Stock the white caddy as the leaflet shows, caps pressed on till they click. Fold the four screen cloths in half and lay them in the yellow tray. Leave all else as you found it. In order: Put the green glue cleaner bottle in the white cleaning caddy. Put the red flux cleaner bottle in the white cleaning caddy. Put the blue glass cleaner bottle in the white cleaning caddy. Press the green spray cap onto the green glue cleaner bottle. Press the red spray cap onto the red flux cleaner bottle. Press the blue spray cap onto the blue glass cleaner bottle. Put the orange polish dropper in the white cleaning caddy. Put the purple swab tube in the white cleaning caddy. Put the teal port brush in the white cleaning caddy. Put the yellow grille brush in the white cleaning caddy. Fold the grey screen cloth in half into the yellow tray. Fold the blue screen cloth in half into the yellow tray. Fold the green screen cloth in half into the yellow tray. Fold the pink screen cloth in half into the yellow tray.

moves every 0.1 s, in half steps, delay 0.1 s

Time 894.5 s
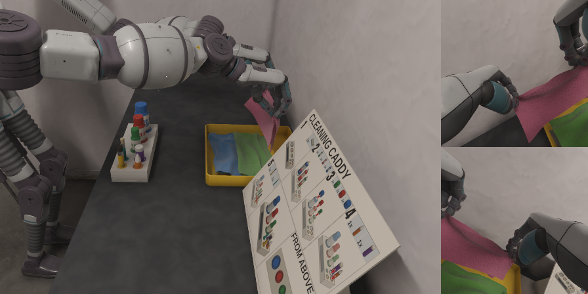C533 R547611462538592501592462503000t524547652i537558654m507556652e405553401 L543611512538592501408538498000t524441651i530422653m505434653e411594582

R530500445501500497500e499494498 L528502446499500496500e536448477
R524502454e499496498 L525502455e530454481
R516502467499500498500e502498499 L516502467499500498500e522466484
R511500477e500498500 L511500477e515476488
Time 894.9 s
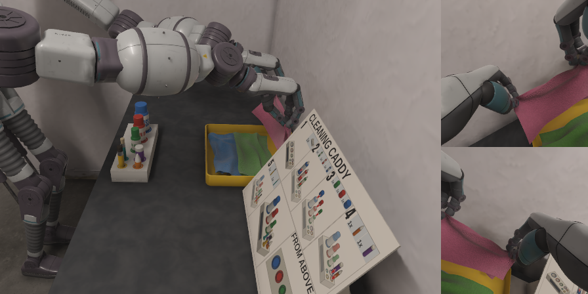C533 R553612452539592502592461503000t524547652i537558654m507556652e405552401 L548612502540592502408540497000t524441651i530422653m505434653e417586578

R506500487499502498500e500498500 L507500489e507486495
R502500495
hold
hold
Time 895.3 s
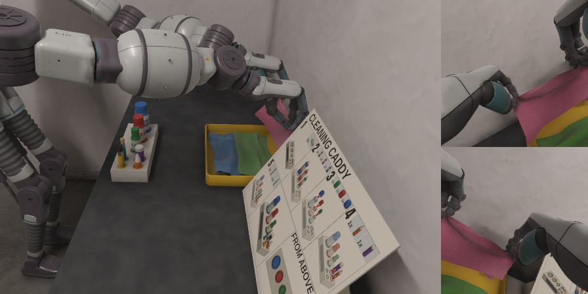C533 R554612449540592501592460502000t524547652i537558654m507556652e405552401 L550612499540591502409540497000t524441651i530422653m505434653e419582576

hold
hold
hold
hold
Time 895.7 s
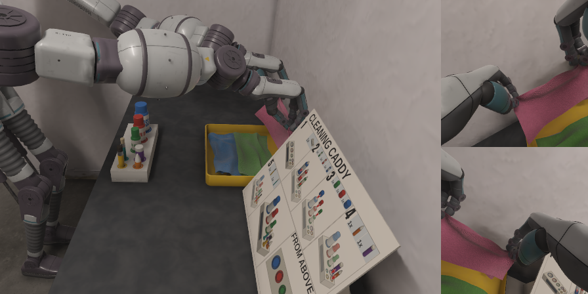C533 R554612449540592501592460502000t524547652i537558654m507556652e405552401 L550612499540591502409540497000t524441651i530422653m505434653e419582577

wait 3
R504502499500500494500 L503502497500500494500e500500506
R506506498500500487500 L507506495500500487500e501498510
R509512497500500483500 L511512496500500483500e503496514
R513508495501500478500 L513512495499500479500e505494513
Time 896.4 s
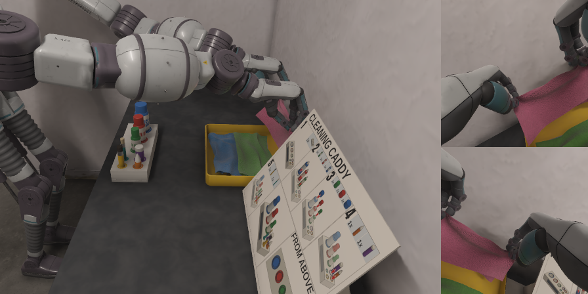C533 R556613449547588501588453502000t523547652i537558654m507557652e404556401 L552613498547588502412547497000t524441651i530422653m505434653e419582578

R513512494500500475500 L513514494500502477500e503494509
R513514495500500475500 L513516494500502477500e498500501
R511512496500500477500 L513514495499500479500e499502496
R509510495502500480500 L511512494500500483500e500502494
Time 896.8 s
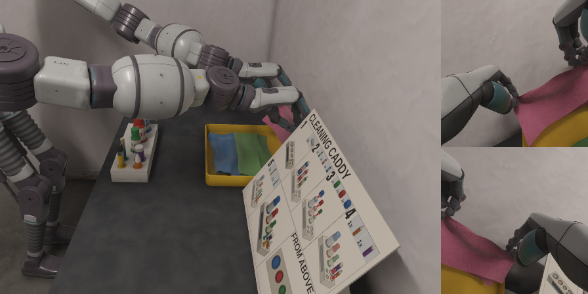C533 R559614448561580502580439502000t523547652i537558654m507557652e400569405 L555616497561579502421561498000t524441651i530422653m505434653e419581579

R508510497501500485500 L507508495501500485500e503498497
R506504498500500487500 L505502496501502489500e504492499
L504502501
hold
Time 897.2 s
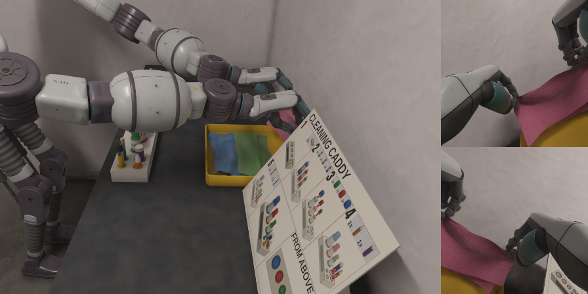C533 R560616447567575502574433502000t523547652i537558654m507557652e398577408 L557616497567574502426567498000t524441651i530422653m505434653e420580578

hold
hold
hold
hold
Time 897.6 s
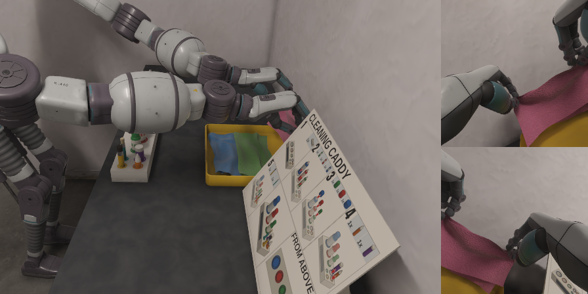C533 R560616447567574502574433502000t523547652i537558654m507557652e398577408 L557617496567574502426567499000t524441651i530422653m505434653e420580578

hold
hold
hold
hold
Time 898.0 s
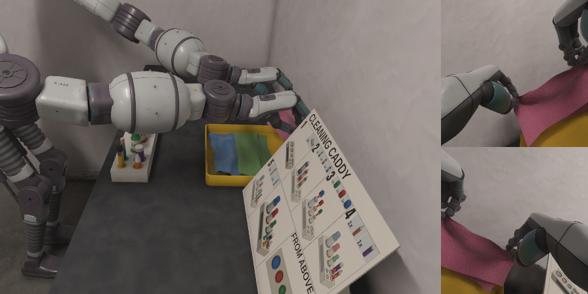C533 R560616447567574502574433502000t523547652i537558654m507557652e398577408 L557617497567574502426567499000t524441651i530422653m505434653e420580578

hold
R502502499 L500502500
R502506499 L502506499e504496499
R504512501 L504512499e507490495
R506518500 L506518500500498500500e506488492
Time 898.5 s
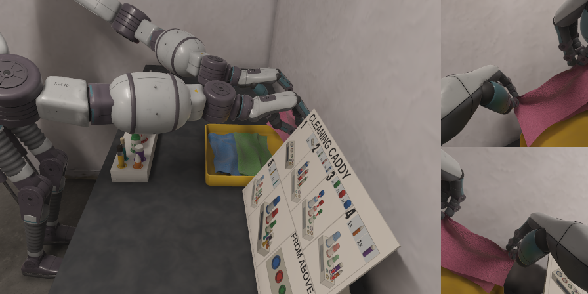C533 R561617447567574502574433502000t523547652i537558654m507557652e398578409 L557618496567574502426567499000t524441651i530422653m505434653e420580578

R509520501 L509522501e504488488
R506524500 L506524500e505492490
R502520499 L503520501e504492492
R497520499 L496518501e502494499
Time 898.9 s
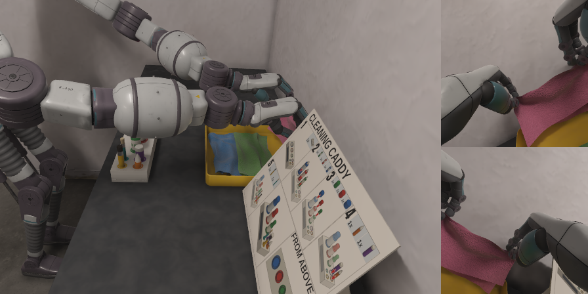C533 R562621447567574502574433502000t523547652i537558654m507557652e399580411 L558622496567574502426567498000t524441651i530422653m505434653e421578576

R491518499 L492516501499500503500e503494503
R485520501499500503500 L485520499e503498509
R483514500 L480516498499500503500e503500514
R481512500 L479514501
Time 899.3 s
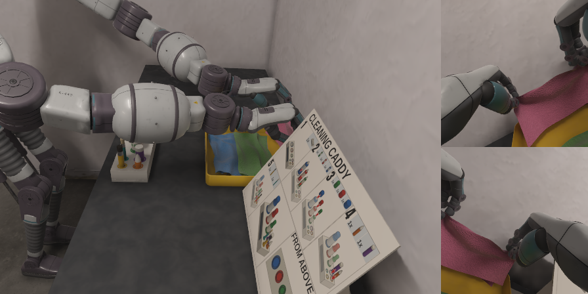C533 R560625447566575502575434503000t523547652i537558654m507557652e397583411 L556626496566575502425566498000t524441651i530422653m505434653e422577577

R478516499501500502500 L479514501501500504500
R478516499499500504500 L478516499
R478514499 L480512498499500504500
R479514501499500504500 L478516499499500504500
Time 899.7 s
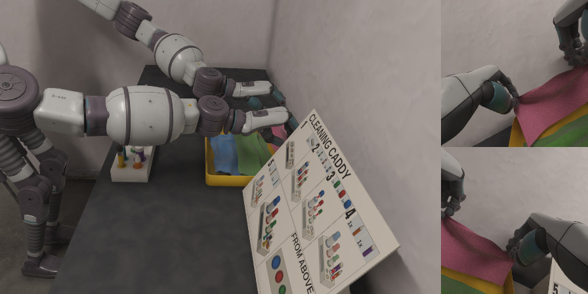C533 R556628447565576502576435503000t523547652i537558654m507557652e394584409 L552628496565576502424565498000t524441651i530422653m505434653e421579580

R479514501500500506500 L478514499500500506500
R480510498501500508500 L478512499501500508500
R478514499501500508500 L480510498499500509500
R480512498501500508500 L481512500498500507500
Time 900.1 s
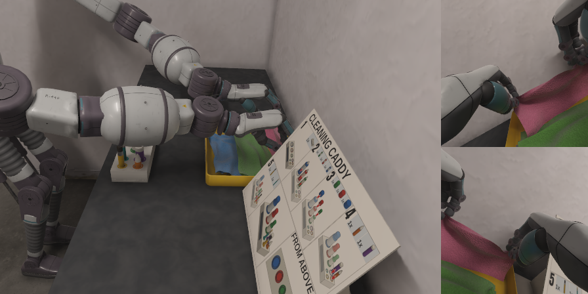C533 R551631447561579501579439502000t523547652i537558654m507557652e392582405 L547632496561579502421561498000t524441651i530422653m505434653e420581583

R483510500500500506500 L485510501500500506500
R489504499499500504500 L489506499e502498506
R492506501499500504500 L492504501e503496503
R496502499 L496502501501500502500e501498504
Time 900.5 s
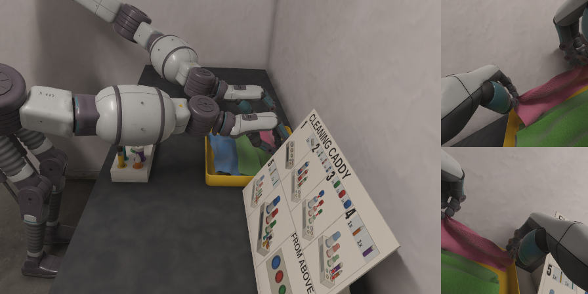C533 R547633447558581501581442502000t523547652i537558654m507557652e391580403 L544634496558581502419558497000t524441651i530422653m505434653e420582584

hold
L499500498
hold
hold
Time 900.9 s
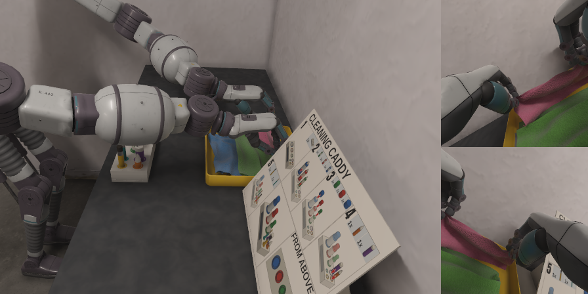C533 R547633447558582501582442502000t523547652i537558654m507557652e391579403 L543634496557582502418557498000t524441651i530422653m505434653e420581584

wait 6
R501492502501500502500 L500492500499500503500
R501484502499500504500 L498484501
R500474500500500506500 L499472503499500504500
R498470501500500506500 L499470503500500506500
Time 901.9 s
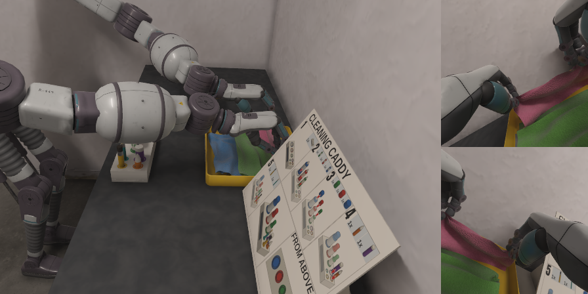C533 R547631447556583501583444502000t523547652i537558654m507557652e392575401 L543632496556583501417556497000t524441651i530422653m505434653e420580586

R499466503501498508500 L500462500499500509500
R499466503499498509500e515450482 L498464501499498509500
R499466498499500509500e516450484 L498464501501500508500e512476511
R498468501501500508500 L498468501501500508500e512478511
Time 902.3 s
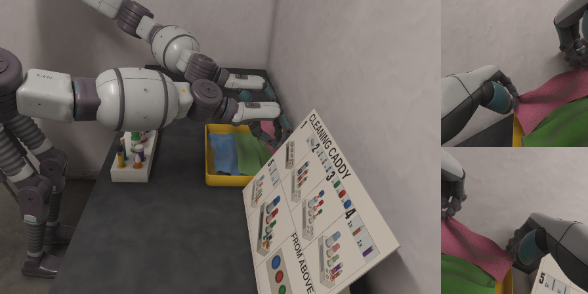C533 R547624447552586501586448503000t523547652i537558654m507557652e395567398 L542624496551586501414551497000t524441651i530422653m505434653e422577588

R496468501501500508500 L499466503500500506500e510480509
R494474502501500508500 L494470502499500509500e508484510
R492474503499500511500 L492472501499500509500e508484510
R488482502500500513500 L487478500499500511500
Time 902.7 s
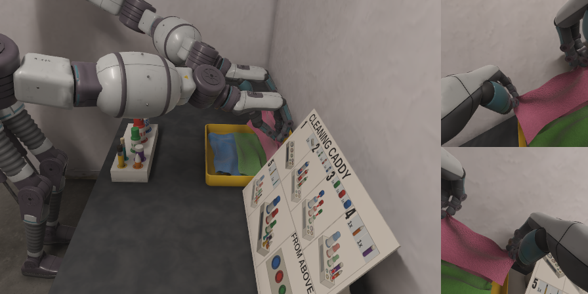C533 R546618447547588502588453502000t523547652i537558653m507557652e396559395 L542618497546589501411546497000t524441651i530422653m505434653e424573590

R485484501500498513500 L485482499499500511500
R480488498500500513500i492485493 L482486502500500513500
R477490500500500513500 L477492500500500513500
R475496502500500513500i494483492 L475492502500500513500
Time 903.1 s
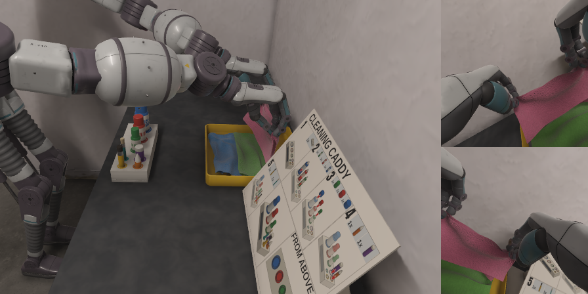C533 R542615447539592501592461503000t522548651i532560654m507557652e396554393 L537615497539592501408539497000t524441651i530422653m505434653e425571592

R477494500500500513500i498480491 L475494500500500513500
R477496500498500513500 L477496500500500513500
R479496501499498511500 L478498499500500513500
R481498500499498509500e499480492 L481498500499500511500
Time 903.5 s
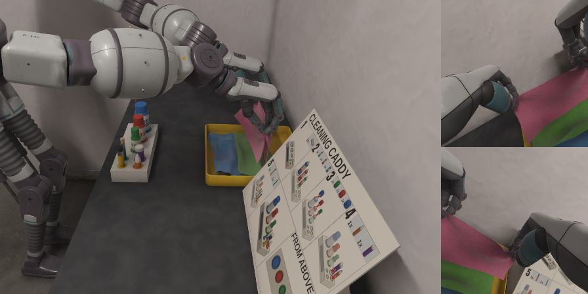C533 R537615447531595501595469503000t521547652i529560654m507557652e395551391 L532614497532595501405532497000t524441651i530422653m505434653e425571593

R485500499501500508500 L487496500501500508500
R491496499500500506500 L491498499500500506500
R496498499 L496498499
hold
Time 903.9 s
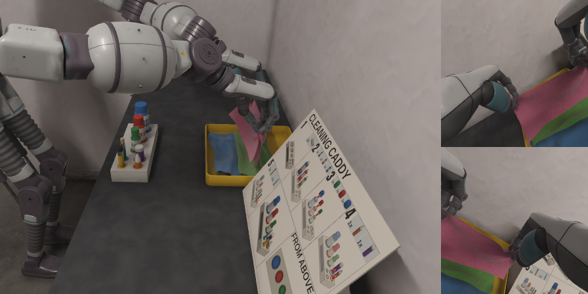C533 R534614447526596501596474503000t521547652i529560654m507557652e395548390 L529613497526597501404526497000t524441651i530422653m505434653e425571594

hold
hold
hold
hold
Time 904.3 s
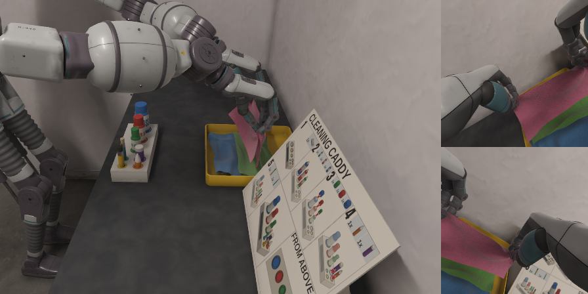C533 R533614447526597501597474504000t521547652i529560654m507557652e395548390 L529614497526597501403526497000t524441651i530422653m505434653e425571594

hold
hold
hold
hold
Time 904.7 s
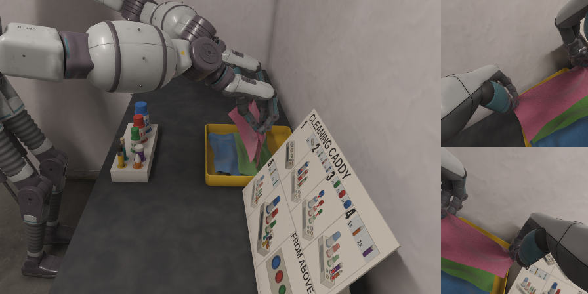C533 R533614447526597501597474504000t521547652i529560654m507557652e395548390 L529614497526597501403526497000t524441651i530422653m505434653e425571594

hold
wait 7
R498506501 L497506499
R496512499501502502500 L496512499e498500501
R493520498 L493520498e497502499
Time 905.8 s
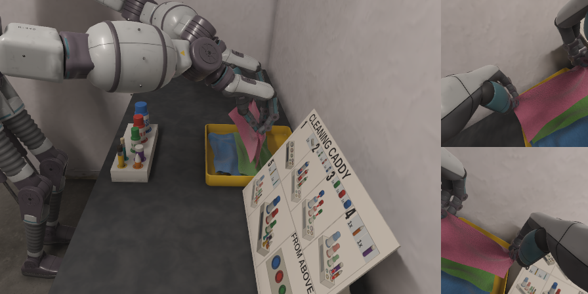C533 R533615448526597501597474503000t521547652i529560654m507557652e395548390 L529614497526597501403526497000t524441651i530422653m505434653e425571594

R493522498499502503500 L496522499501500502500
R496528499 L497526499
R502524499 L504524499
R508522499 L511522501501500502500
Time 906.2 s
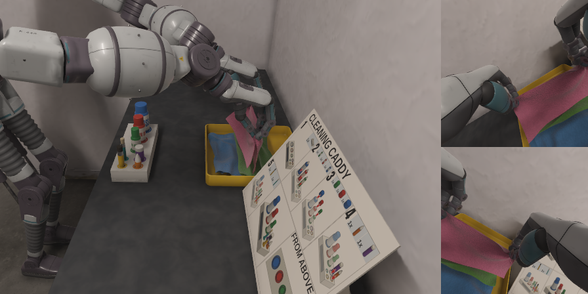C533 R532620447524597501597476502000t521547652i529560654m507557652e395550391 L528619497525597501403525497000t524441651i530422653m505434653e424573593

R513524500499500503500 L515522501
R515524501 L515522501
R516522503 L515522501498500501500
R517522500 L517522500
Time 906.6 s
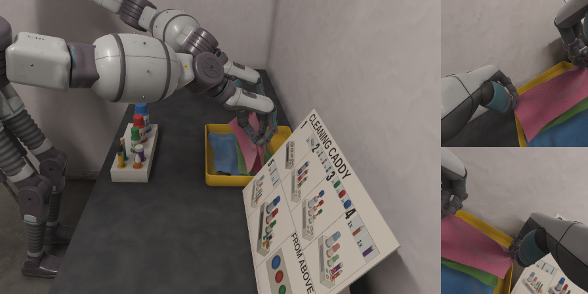C533 R534624447523597500597477503000t521547652i529560654m507557652e397551393 L530623497524597501403524497000t524441651i530422653m505434653e424573591

R517520500501500502500 L517522500
R517520500 L517522500501500502500
R519522500 L517522500
R519522500 L519518500
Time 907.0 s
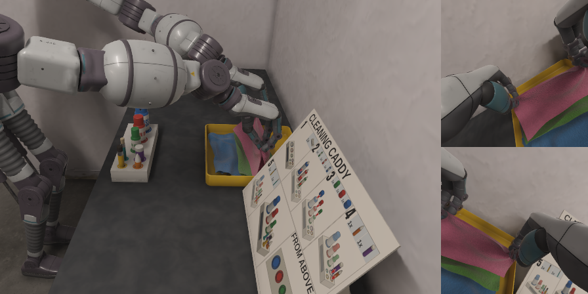C533 R538629447522598501597478503000t521547652i529560654m507557652e400554396 L534628497522597501403522497000t524441651i530422653m505434653e424574587

R520520502 L517520500
R519518500 L518520502499500498500e502496487
R519518500 L518520502e504496486
R520520502 L520518502
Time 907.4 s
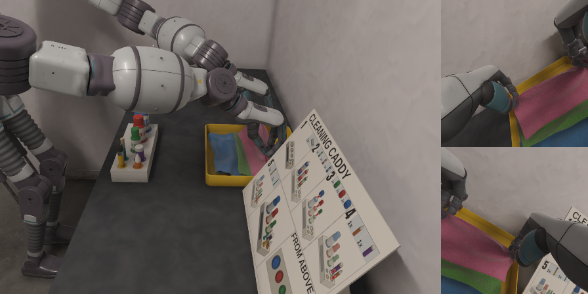C533 R542634447522598501598478503000t521547652i529560654m507557652e404556401 L538633497523597501403523497000t524441651i530422653m505434653e424573583

R520522502 L519522500
R522520501e517504519 L519520500
R521518499e517502519 L519518500e505486479
R519518500e516506522 L520520502e507480478
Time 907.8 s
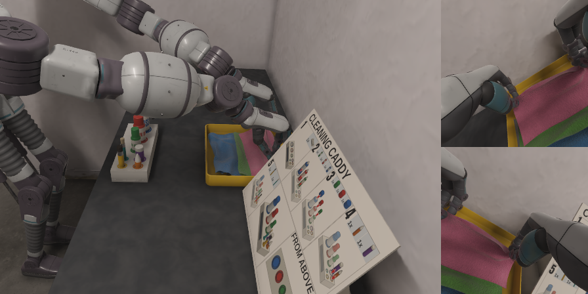C533 R546638448522598501597478503000t521547652i529560654m507557652e406557405 L542637497523597501403523497000t524441651i530422653m505434653e424573579

R520518502e514508523 L521514499e506480475
R519522500e517510524 L519520500e503488472
R519520500e517510524 L520522502e503490472
R520514502e514506523 L519514500e504486473
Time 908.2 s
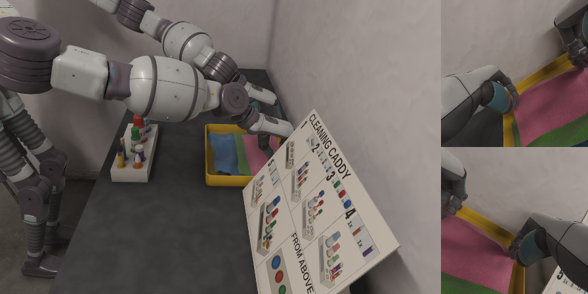C533 R550643448522598501598478503000t521547652i529560654m507557652e411559411 L547642497523597501403523497000t524441651i530422653m505434653e425569572

R517512500 L513512502e503488478
R511512501 L509508501
R508508499 L506508500
hold
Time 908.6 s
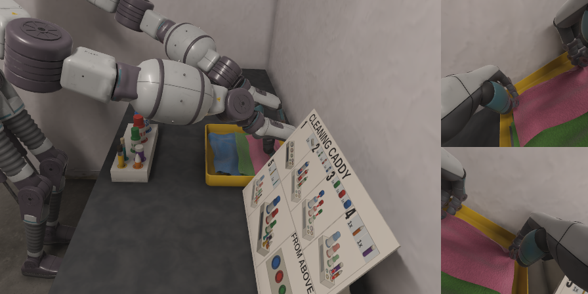C533 R554645448522598500597478503000t521547652i529560654m507557652e413560414 L550644497523597501403523497000t524441651i530422653m505434653e425568568

hold
hold
L500500500
Rt503524491i499483493 Li499514496
R504502501499500498500t502516495i500492497m499501499 L504502499t500488494i499510498m501503498
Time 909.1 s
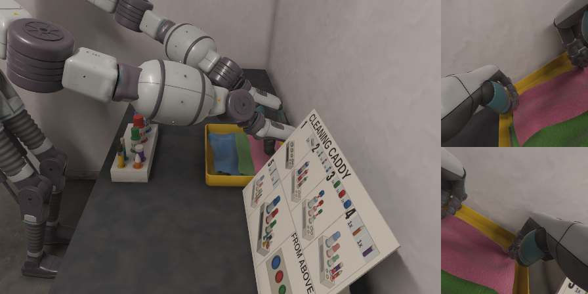C533 R554645448522597500597478503000t521547652i529560654m507557652e413560415 L550644497523597501403523497000t524441651i530422653m505434653e425568568

R506504500t500499500i500508500m499513501 L506504500501500497500t498508500i499502500m501492500
R509506501501500496500t499488502i499516501m499523502 L508504499501500496500t498523502i500497501m500485501
R508504499t500486501i499520501m500520501 L509504501501500496500t497525502i500495501m500485501
R508504499501500496500t500488501i499517500m500513501 L508504499499500496500m500490501
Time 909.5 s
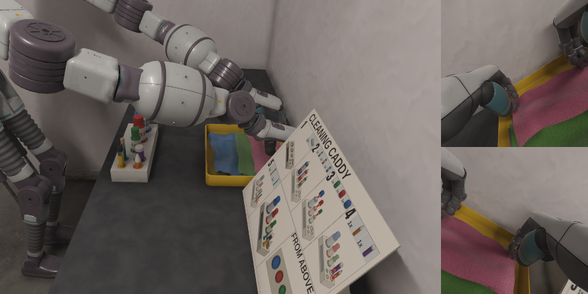C533 R555646448524597500597476503002t521545652i531566654m506570654e413561416 L551645497524597501403524497005t523450651i530423653m506427653e425568566

R510500499501500496500t500496500i499509500 L508502499499500496500t500507501m500497501
R508504499501500496500m500501500 L509504501501500496500t500501500
R509504501501500496500 L509504501501500496500t500499500m500501500
R507504502499500496500 L508504499501500496500t500499500
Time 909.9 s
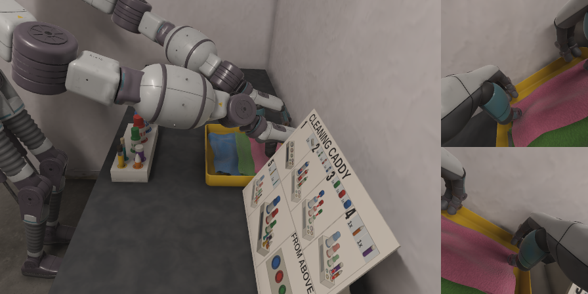C533 R557647448527596501596473503028t521534653i530582655m506582654e414563417 L553646497527596501404527497029t521467653i530418654m506418655e424568563

R507502502499500496500i500499500 L508502499
R504490501 L506490498
R502480499 L503478501499500498500
R500470500 L501470502
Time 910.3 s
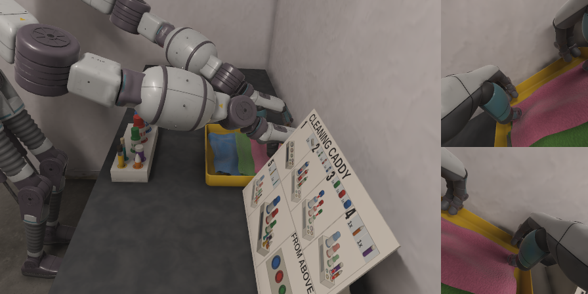C533 R559646448529596501596471503027t521534653i530582655m506582654e414564418 L555646497529596501404529497028t521466653i530418654m506418655e424568561

R496472501 L497472503
R492468501 L492470501
R486466496 L487466500
R482464498 L482464498e512488540
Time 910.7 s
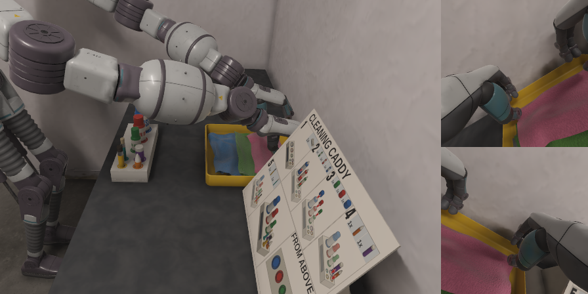C533 R558639448529596500596471503027t521534653i530581655m506582654e412560413 L554638497530595501405530497028t521466653i530418654m506418655e426566570

R481466500 L483466500e511488537
R487478500 L489478499
hold
hold
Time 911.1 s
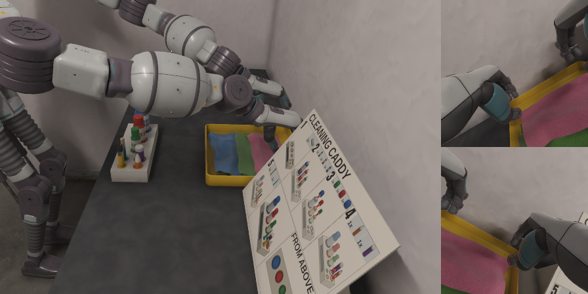C533 R554633448529596500596471503027t521534653i530581655m506582654e410559409 L551632497530595501405530497028t521466653i530418654m506418655e427565575

L502500499
hold
hold
hold
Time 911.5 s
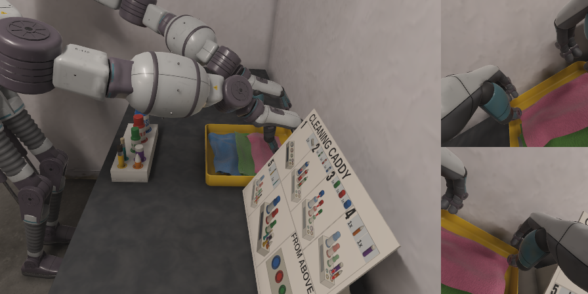C533 R555634448529596500596471503027t521534653i530581655m506582654e410559409 L551633497529596501404529497028t521466653i530418654m506418655e427565575

L498500501
hold
L500500500
hold
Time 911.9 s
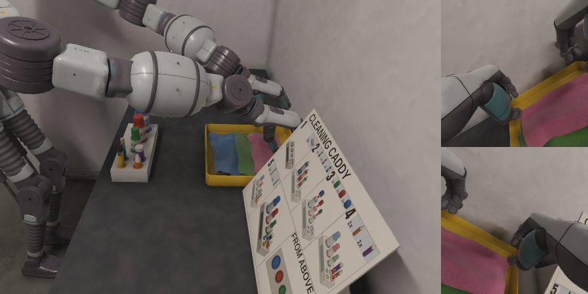C533 R555634448529596501596471503027t521534653i530581655m506582654e410559409 L551633497529596501404529497028t521466653i530418654m506418655e427565576

hold
R494494502t500496500i500504500m500504500 L493494509501500497500t500504500i500496500m500496500
R488488502t500493500i500507500m500507500e492490484 L483490519501500496500t500507500i500493500m500492500
R480482503t500490500i500510500m500510500e485488475 L473486533499498492500t500510500i500490500m500490500
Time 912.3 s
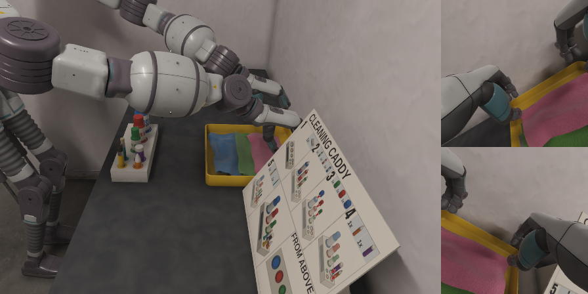C533 R553633448529596501596471503034t521531653i530585655m506586654e409558408 L549631499531595501405531497035t521470653i530414654m506414655e428565580

R474478505t500489500i500511500m500510500e480492473 L466482537501500489500t500511500i500489500m500489500
R472476503t500489500i500511500m500511500e478490474 L465478540501500489500t500511500i500489500m500489500
R472476503502500499500t500489500i500511500m500511500 L464478538501500489500t500511500i500489500m500489500
R471478502t500490500i500510500m500510500 L465480540501500491500t500510500i500491500m500491500
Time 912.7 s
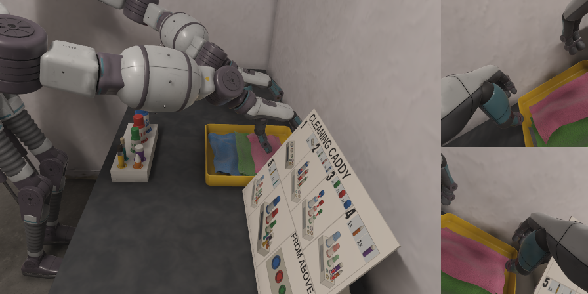C533 R548627449530595501595470503062t521517653i530599655m506600654e405556402 L542627507539592501408539497063t521483653i530400654m506400655e426568597

R472480503i500506500 L465486540501500491500e490504569
R473474503500500500500 L466488541501500489500e487502566
R472476503 L466490543501500489500
R472476503500500500500 L466494543501500489500
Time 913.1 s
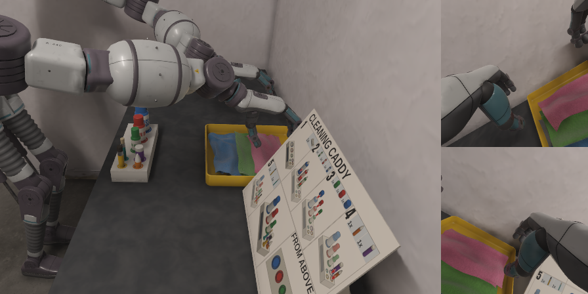C533 R542622449530595501595470502074t521511653i530605655m506605654e400554397 L535624516546589502412546497074t521489653i530395654m506395655e423569611

R472480503 L466502543501500489500
R472478503 L469506545500500487500
R473476503 L469506545502500487500e477512555
R472476505 L469510545502500487500e478510552
